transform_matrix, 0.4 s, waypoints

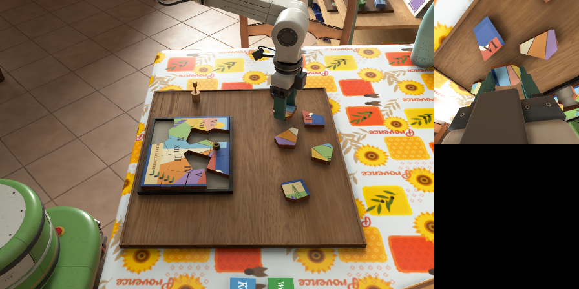R 851 130 49, 0 0 -100, -47 -88 0, 55. Base. Camera 730 -780 759, -5 74 -68, 100 3 -4
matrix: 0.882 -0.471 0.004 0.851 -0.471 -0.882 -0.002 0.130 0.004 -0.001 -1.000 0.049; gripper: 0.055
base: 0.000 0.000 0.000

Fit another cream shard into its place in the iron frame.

matrix: 0.609 -0.793 -0.002 0.785 -0.793 -0.609 -0.003 0.098 0.001 0.003 -1.000 0.069; gripper: 0.045
